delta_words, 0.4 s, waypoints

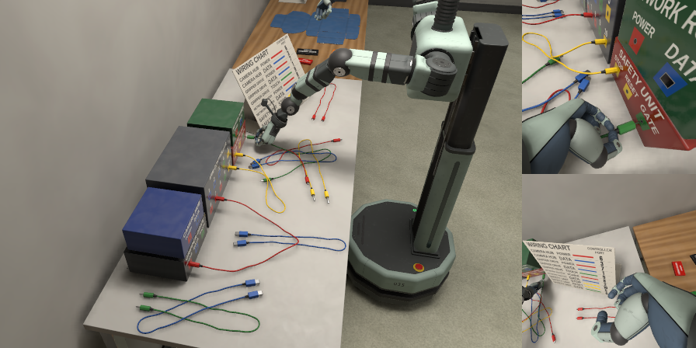R 256 709 1851, -7 53 -84, -56 68 48, 14, tips 14 20 90, 14 58 91, 5 37 62, -8 34 56. L -31 1035 1438, -61 61 50, 15 -54 83, 0, tips 15 -30 91, 16 -44 92, 5 -38 53, -9 -36 47. Base. Camera 1867, -1 65 76, 100 1 0

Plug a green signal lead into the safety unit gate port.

R right 0 tipaway 0 open 1t500500500i499500500m500500501r500500500 L left 7 away 2t501496498i501505497m500500500r500500500 B500499500
